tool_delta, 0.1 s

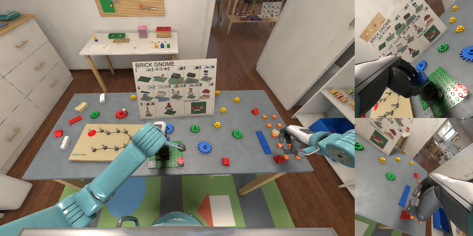R 401 488 251, 0 100 0, 14 0 99, 2, tips 17 34 107, 18 60 108, 7 43 74. L -62 512 285, 0 100 0, 5 0 -100, 26, tips 16 -26 124, 24 -67 125, 6 -67 126. Base. Head 0 52. Camera 633, 0 78 62, 100 0 0

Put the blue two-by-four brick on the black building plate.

R500500500500500500501t500501500i500500500m500500500 L494502525500500499485t500482495i499509498m499510497 B500500500
